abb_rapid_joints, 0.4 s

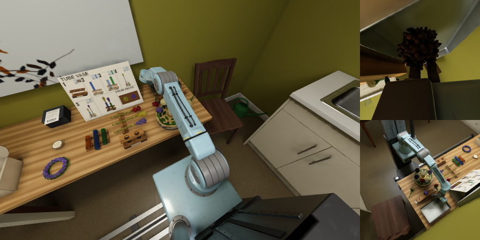R joints 3 69 10 52 -71 66 -74, 792 -85 49, 22 -53 -82, 97 0 26, 11. Torso joints 518. Base. Camera 5 150 696, 52 -27 -81, -47 -88 0
MoveAbsJ [2.7,69.1,10.4,52.5,-71.0,66.1,-74.1], vmax, fine, tool0;
g_MoveTo 11.1;
Set_torso [518.2];
Set_base [0.0,0.0,0.0];

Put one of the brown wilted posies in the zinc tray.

MoveAbsJ [3.2,71.1,12.0,51.5,-73.2,65.9,-72.7], vmax, fine, tool0;
g_MoveTo 26.4;
Set_base [0.0,0.2,0.0];
